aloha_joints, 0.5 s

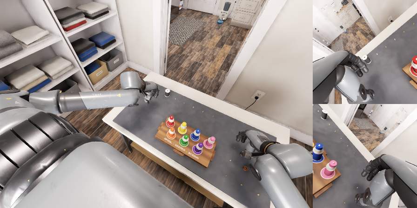R joints 4 45 -35 128 19 -68 35, 479 -151 165, 0 0 -100, 95 32 0, 44, tips 17 17 124, 26 77 124, 6 77 125, -13 40 66. L joints -8 73 -22 127 29 -51 51, 481 321 167, 0 0 -100, -100 4 0, 43, tips 17 -17 123, 26 -77 125, 6 -77 124, -13 -40 66. Torso joints 776. Camera 112 41 723, 50 34 -80, 55 -83 0
[-0.146, 1.273, -0.384, 2.213, 0.511, -0.884, 0.890, 0.45, 0.017, -0.017, 0.123, 0.026, -0.077, 0.125, 0.006, -0.077, 0.124, -0.013, -0.040, 0.066, 0.072, 0.787, -0.608, 2.237, 0.327, -1.186, 0.605, 0.46, 0.017, 0.017, 0.124, 0.026, 0.077, 0.124, 0.006, 0.077, 0.125, -0.013, 0.040, 0.066, 0.776]

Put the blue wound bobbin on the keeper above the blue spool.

done
